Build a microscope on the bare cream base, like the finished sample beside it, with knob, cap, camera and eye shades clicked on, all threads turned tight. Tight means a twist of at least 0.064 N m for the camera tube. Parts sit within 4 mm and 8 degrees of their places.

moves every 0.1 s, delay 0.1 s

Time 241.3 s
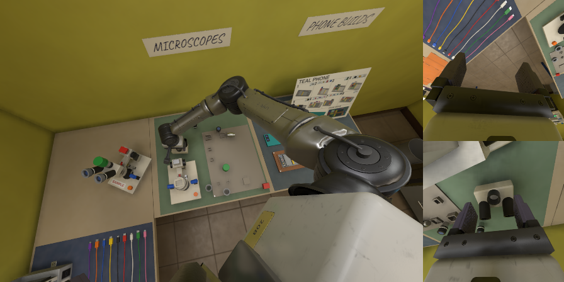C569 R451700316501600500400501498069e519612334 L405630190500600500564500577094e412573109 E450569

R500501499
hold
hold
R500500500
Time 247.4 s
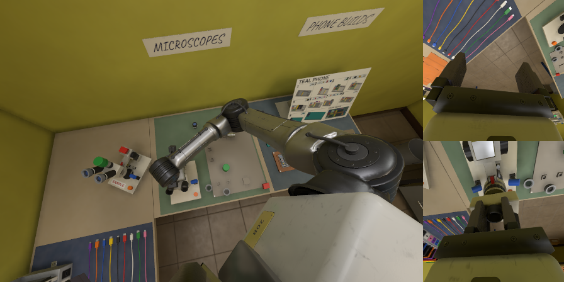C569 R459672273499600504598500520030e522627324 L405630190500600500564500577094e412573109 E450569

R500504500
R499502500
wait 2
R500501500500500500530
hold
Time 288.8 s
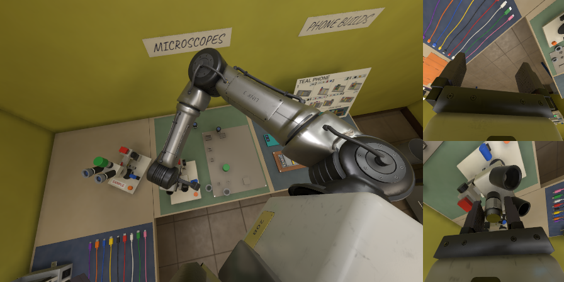C569 R459667271499600504506504400039e496582331 L405630190500600500564500577094e412573109 E450569

R500500500501444498500
R500500500501445498500
R500499500501448497500e489481492
R500500500500467498500
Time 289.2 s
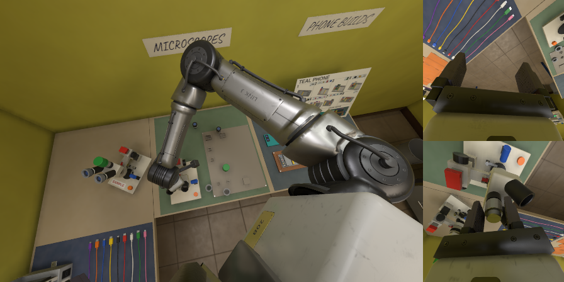C569 R460667271499600505576504435039e492575328 L405630190500600500564500577094e412573109 E450569

R499500500500488499500
hold
R500499500500500500500
R500499500500500500496
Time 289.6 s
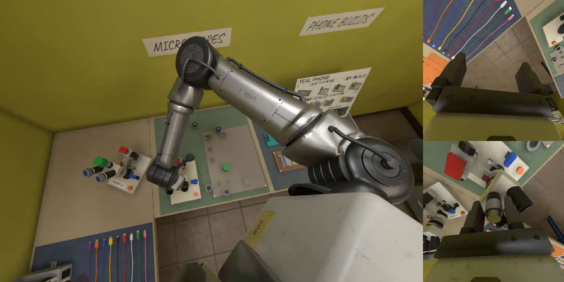C569 R459667271499600505583503444039e491573327 L405630190500600500564500577094e412573109 E450569

hold
R500500499
hold
R500500500500500501496
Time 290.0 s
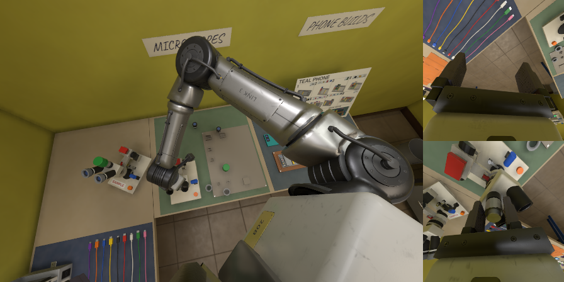C569 R459667270499600505583503444035e491573327 L405630190500600500564500577094e412573109 E450569

R500500500
R501500500500500500496
hold
R500500500500500500496
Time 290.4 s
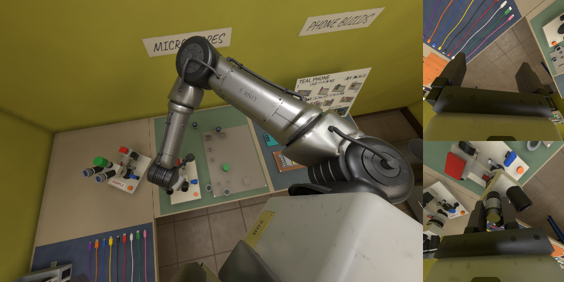C569 R460667270498600505583504444029e491573327 L405630190500600500564500577094e412573109 E450569

hold
R500500500500500500496
hold
R500500500500503500500
R500500500499514500500
R500500500499527501500
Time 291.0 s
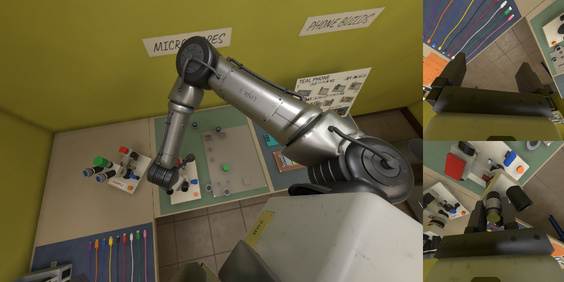C569 R459667270499600504578504437029e492574328 L405630190500600500564500577094e412573109 E450569

R500500500499541502500
R500500500499551502500
R500500500499555502500
R500500499499556502500
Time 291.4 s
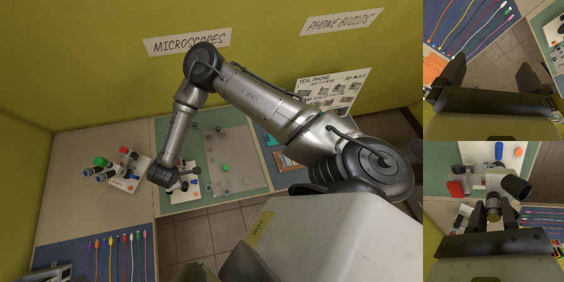C569 R459667271499600505520505402029e496580330 L405630190500600500564500577094e412573109 E450569

R500500499499556503500
R500500499499556503500
R500500500499556502500e510516504
R500500500499556502500
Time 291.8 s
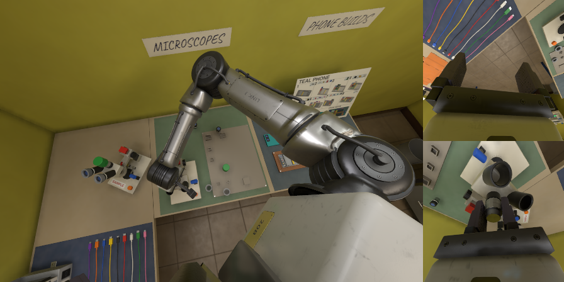C569 R459667271499600505441503419029e500588332 L405630190500600500564500577094e412573109 E450569

R500500499499556503500
R500500499499556503500
R500500499499555503500
R500500500499555503500
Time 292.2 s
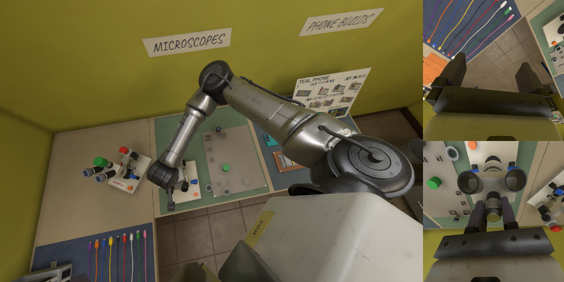C569 R459667270499600505401500488029e504597333 L405630190500600500564500577094e412573109 E450569

R500500500499556503500e511518500
R500500500499556503500
R500500500499556503500
R500501500499556503500
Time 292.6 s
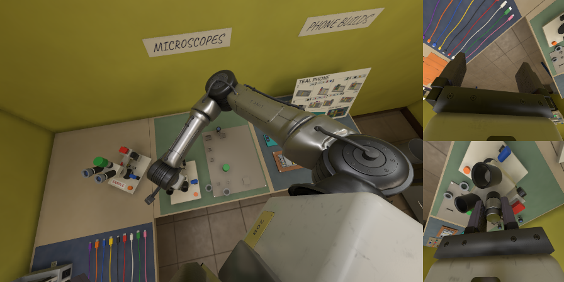C569 R460667271499600505424496564029e509605332 L405630190500600500564500577094e412573109 E450569

R500501500499556503500e511520496
R499500500499556503500
R499500500499556503500
R500500499499556503500
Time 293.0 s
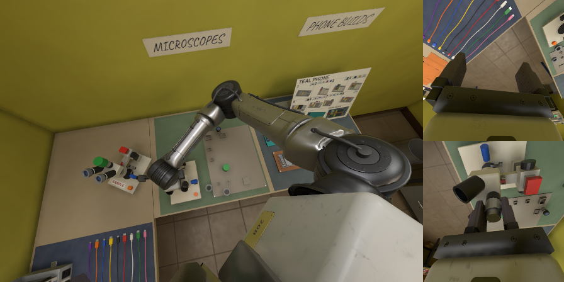C569 R459667271499600504496496600029e514614330 L405630190500600500564500577094e412573109 E450569

R500500499499556503500e510520492
R500500500499555503500
R500500500499555502500
R500500500499556502500
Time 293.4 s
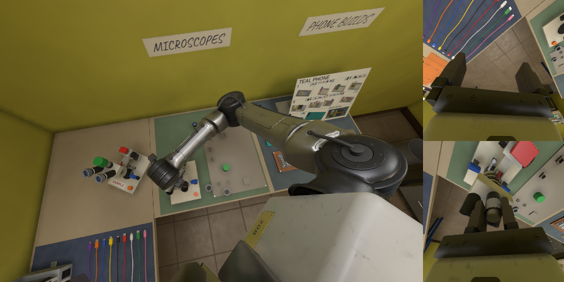C569 R460667271499600504570498571029e518623326 L405630190500600500564500577094e412573109 E450569

R500500499499556503500
R500500500499556503500e510521485
R500501500499556502500
R500501500499556502500
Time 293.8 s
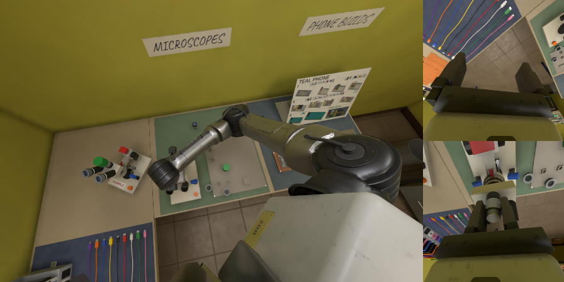C569 R460667271499600504600501497029e523633319 L405630190500600500564500577094e412573109 E450569

R500500499500556503500e510522479
R500500499500552502500
R500500500499533501500
hold
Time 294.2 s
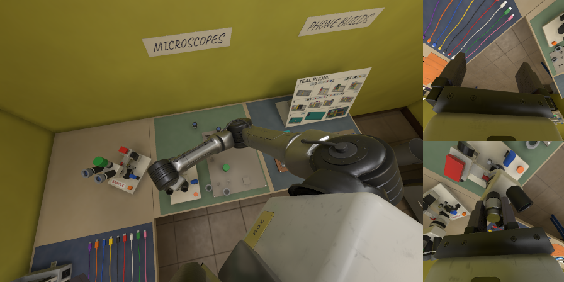C569 R459667271499600505575504434029e527641311 L405630190500600500564500577094e412573109 E450569

hold
hold
R500500500500500500510
hold
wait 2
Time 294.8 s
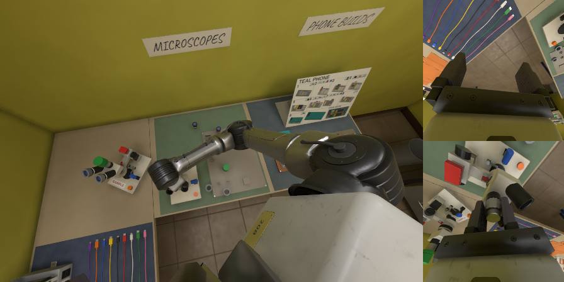C569 R459667271499600505574504432029e527641311 L405630190500600500564500577094e412573109 E450569

hold
hold
hold
hold
R500500500500486500500
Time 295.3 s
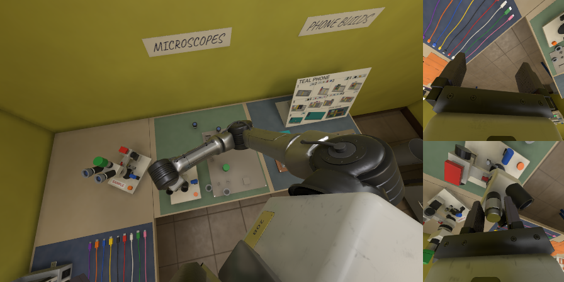C569 R459667271499600504574504433039e527641311 L405630190500600500564500577094e412573109 E450569

R500500500500471499500
R500500500501458498500e491481519
R500500500501449498500
R500500501500445497500
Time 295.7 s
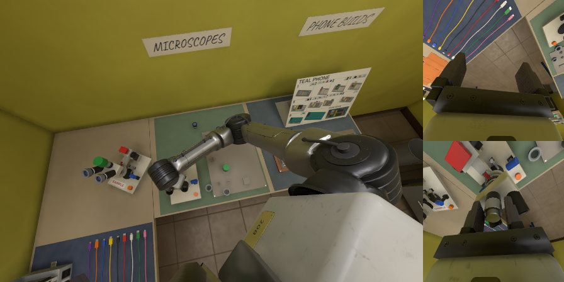C569 R459667270498600505599502483039e524635318 L405630190500600500564500577094e412573109 E450569

R500500500500444497500e489476519
R500500500500445498500
R500500500501445498500
R500500500501444497500
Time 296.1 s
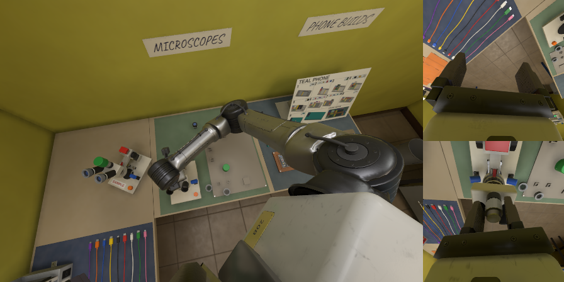C569 R460667271498600505580499560039e519625325 L405630190500600500564500577094e412573109 E450569

R500499499501444497500e487476513
R500499500500444497500
R500500500500444497500
R500500500500444497500
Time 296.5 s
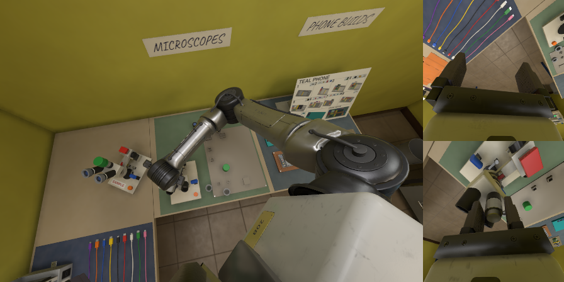C569 R460667270499600504509496599039e514616329 L405630190500600500564500577094e412573109 E450569

R500500500501444498500e488477507
R500500500501444498500
R500500500501444497500
R500500500500445497500
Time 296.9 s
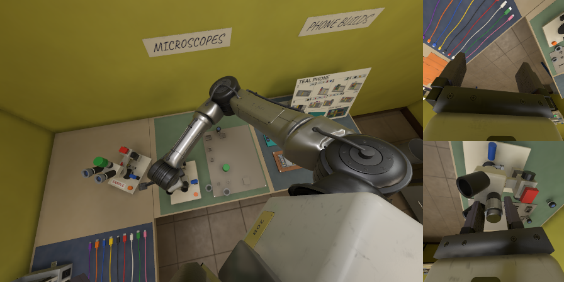C569 R460667270499600505433496574039e509606332 L405630190500600500564500577094e412573109 E450569

R500500500500445497500
R500500500501444498500e488478502
R499499500501444498500
R499499500500444497500
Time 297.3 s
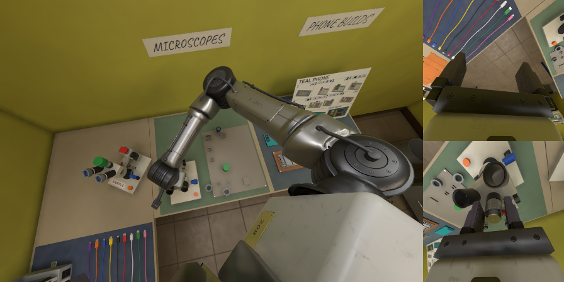C569 R459667270498600505400498502039e505597333 L405630190500600500564500577094e412573109 E450569

R500500500500444497500
R500500500501444498500
R500500500501444498500
R500500500500444497500
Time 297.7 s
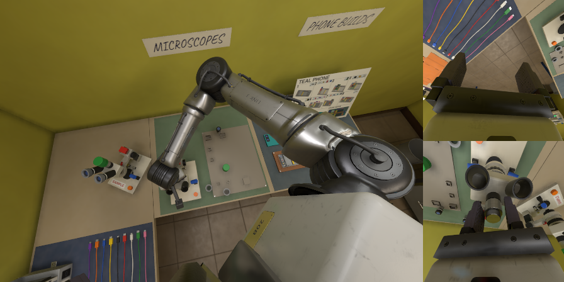C569 R459667270499600505431502428039e500590332 L405630190500600500564500577094e412573109 E450569

R500500500500445497500e488478496
R500499500501445498500
R500499500501444498500
R500500500501444497500
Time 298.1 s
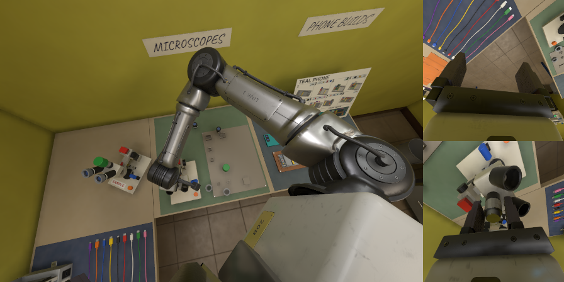C569 R460667270499600505505505400039e496581330 L405630190500600500564500577094e412573109 E450569

R500500500500444497500
R500500500500444497500
R500500500500448498500
R500500500500467499500
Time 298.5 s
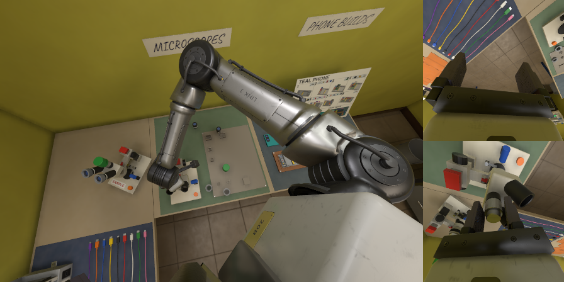C569 R459667270499600504576504435039e492575328 L405630190500600500564500577094e412573109 E450569

R500500500500488499500
R500500500500498500500
hold
hold
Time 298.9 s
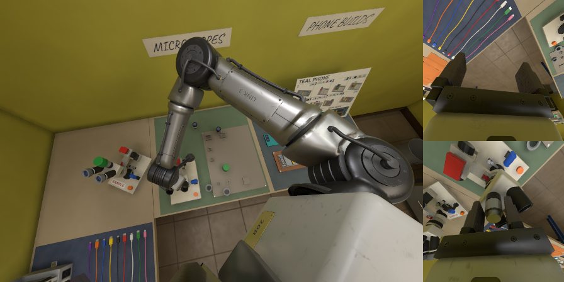C569 R460667271499600504583503444039e491574327 L405630190500600500564500577094e412573109 E450569

R500499500501500500496
hold
hold
R500500500500500500496
hold
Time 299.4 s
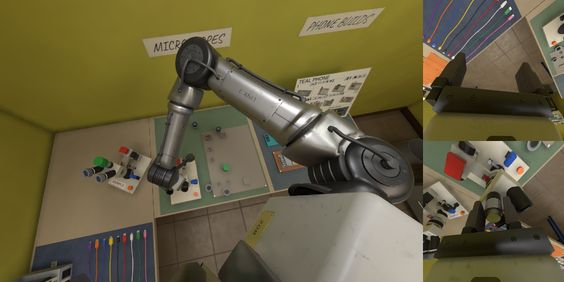C569 R460667271499600505583504444031e491573327 L405630190500600500564500577094e412573109 E450569

R500500500500500500496
hold
R500500500500500500496
hold
R500500500500500500496
hold
R500500500500503500500
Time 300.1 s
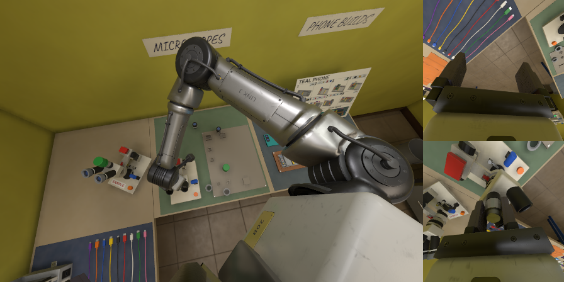C569 R460667270499600505583504444029e491573327 L405630190500600500564500577094e412573109 E450569

R500500500500514500500
R500500500500528501500
R500500500499541502500
R500500500499550502500
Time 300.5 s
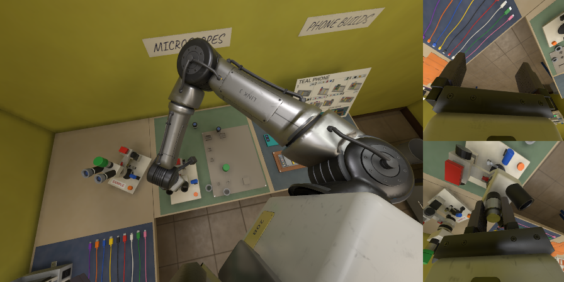C569 R459667270499600505563505423029e493577329 L405630190500600500564500577094e412573109 E450569

R500500500499555502500
R500500499500556503500e508514505
R500500499500556503500
R500500500499556503500
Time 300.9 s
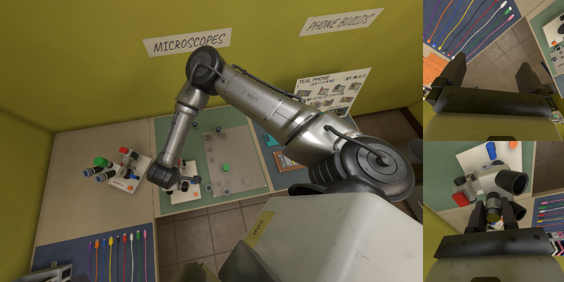C569 R459667271499600505499505400029e496582330 L405630190500600500564500577094e412573109 E450569

R500500500499556503500
R500500500499556503500
R500500499500556503500
R500500500500556503500
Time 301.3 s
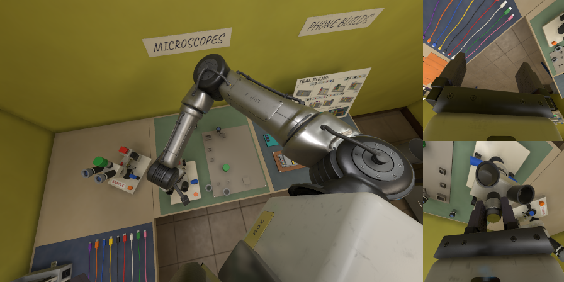C569 R459667271499600505419502441029e501592332 L405630190500600500564500577094e412573109 E450569

R500500500499556503500e510517501
R500500500499556503500
R500500500499556503500
R500501500499556503500
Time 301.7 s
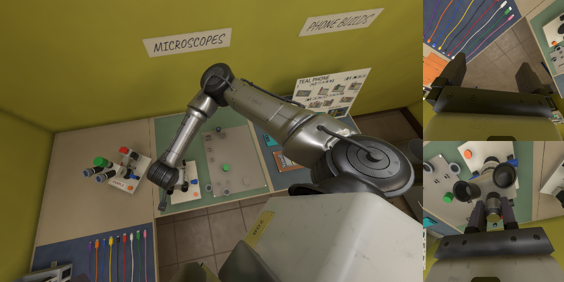C569 R460667270499600505402498519029e506600333 L405630190500600500564500577094e412573109 E450569

R500500500500556503500
R500500500500555503500e509519497
R500500500500555503500
R500500500499556503500
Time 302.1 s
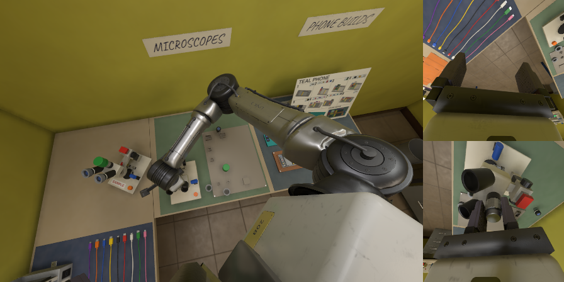C569 R460667270499600505447495585029e511609331 L405630190500600500564500577094e412573109 E450569

R500501500499556503500
R500501500500556503500e510520493
R499500500500556502500
R500500500500556502500
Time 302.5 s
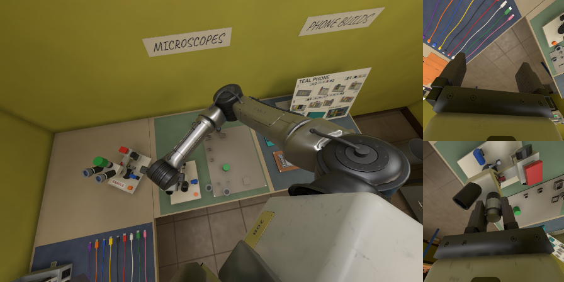C569 R460667270499600505526496596029e515618328 L405630190500600500564500577094e412573109 E450569

R500500500500556503500
R500500500500555503500e511521488
R500500500500555503500
R500500500499556503500
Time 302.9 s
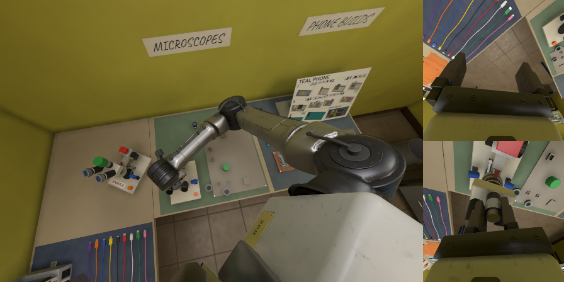C569 R459667271499600505588498547029e520628323 L405630190500600500564500577094e412573109 E450569

R500501500499556503500e511521484
R500500500500556503500
R500500500500556502500
R500500499499552503500e509521479
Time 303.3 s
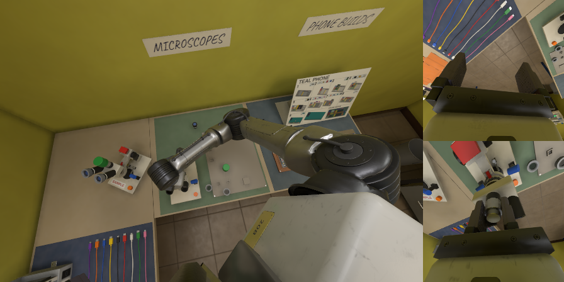C569 R460667271499600505594502466029e525637315 L405630190500600500564500577094e412573109 E450569

R500500500500533502500
hold
R500500500500502500500
hold
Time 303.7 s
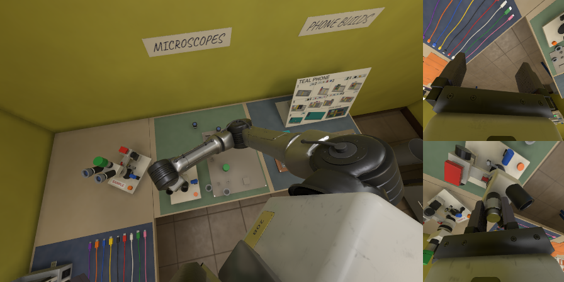C569 R460667271499600505574504432029e526640312 L405630190500600500564500577094e412573109 E450569

hold
R500500500500500500510
hold
hold
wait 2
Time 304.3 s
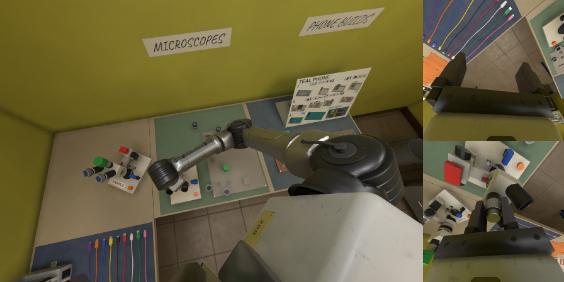C569 R460667271499600505573504432038e526640312 L405630190500600500564500577094e412573109 E450569

hold
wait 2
R500500500500485499500
R500500500500470499500
R500500500500456498500e492481519
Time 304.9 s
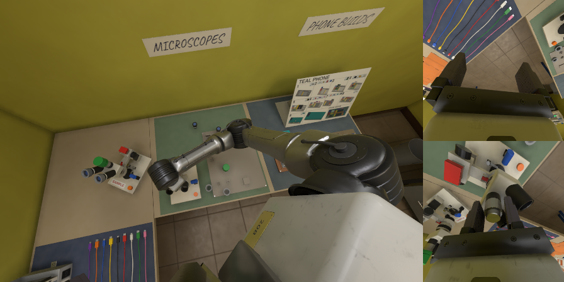C569 R460667270499600505582503444039e525638314 L405630190500600500564500577094e412573109 E450569

R500500500500447498500
R499500501500444497500
R500500500500443497500e488476518
R500500500500442497500
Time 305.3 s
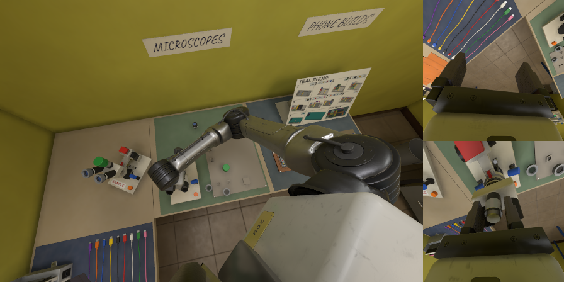C569 R459668270499600505599500516039e521629322 L405630190500600500564500577094e412573109 E450569

R500500501500442498500
R500500500500443498500
R500500499500446497500e488477511
R500500500500466498500
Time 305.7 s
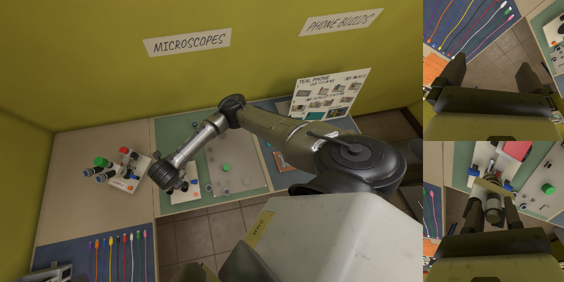C569 R460668270499600504553497585039e516619328 L405630190500600500564500577094e412573109 E450569

R499499500500487500500
R501500499500498500500
hold
R500500500500501500496
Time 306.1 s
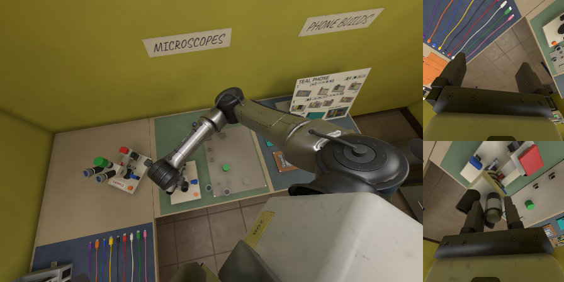C569 R460668270499600504534496594039e515618328 L405630190500600500564500577094e412573109 E450569

hold
hold
R500500500500500499496
hold
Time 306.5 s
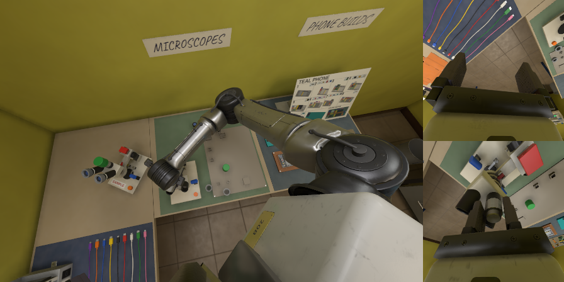C569 R460668270499600504535496594031e515618328 L405630190500600500564500577094e412573109 E450569

R500500500500500500496
hold
R500500500500500500496
hold
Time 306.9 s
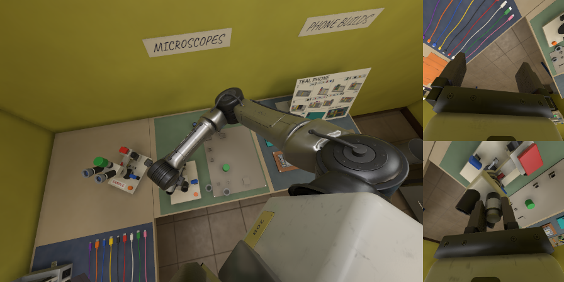C569 R460668270500600504535496594029e515618328 L405630190500600500564500577094e412573109 E450569

R500500500501500500496
hold
hold
R500500500500513501500
R500500500500528501500
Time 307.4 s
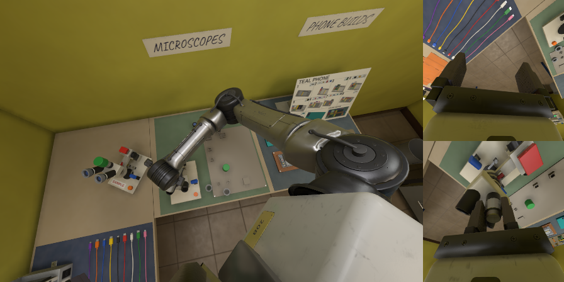C569 R460668270499600505541496591029e516619328 L405630190500600500564500577094e412573109 E450569

R500500500500540502500
R500500500500548502500e509518491
R500500500500553503500
R500500500500554503500
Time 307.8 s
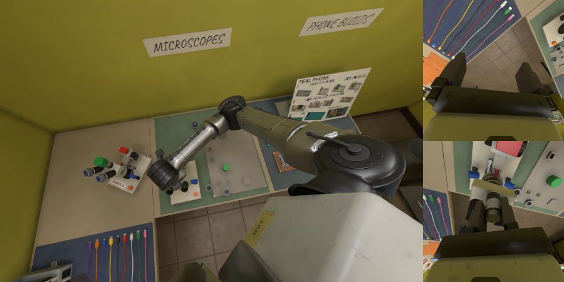C569 R460667270499600505589499545029e520626324 L405630190500600500564500577094e412573109 E450569

R500500500500553502500e511521485
R500500500499553502500
R500500500499553503500
R501500500500550502500e509520483
